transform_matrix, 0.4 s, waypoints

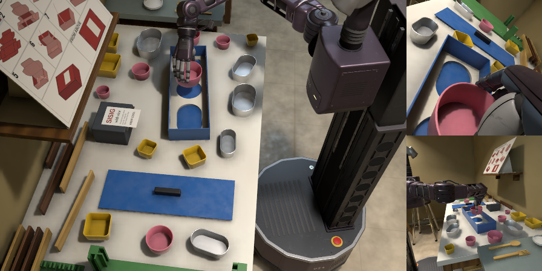R 475 -226 107, -6 11 -99, 36 93 8, 81, tips 12 -12 102, 18 92 103, 3 92 104, -11 89 102, -24 86 87. Base. Camera 583 882 1196, -8 -60 -79, -99 14 0
matrix: -0.930 0.363 -0.064 0.475 0.355 0.928 0.109 -0.226 0.099 0.079 -0.992 0.107; gripper: 0.081; thumb: 0.012 -0.012 0.102; index: 0.018 0.092 0.103; middle: 0.003 0.092 0.104; ring: -0.011 0.089 0.102; little: -0.024 0.086 0.087
base: 0.000 0.000 0.000

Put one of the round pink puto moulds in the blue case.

matrix: -0.927 0.369 -0.069 0.474 0.361 0.926 0.110 -0.227 0.105 0.077 -0.992 0.075; gripper: 0.077; thumb: 0.011 0.014 0.107; index: 0.017 0.075 0.108; middle: 0.004 0.083 0.105; ring: -0.010 0.082 0.103
base: 0.000 0.000 0.001
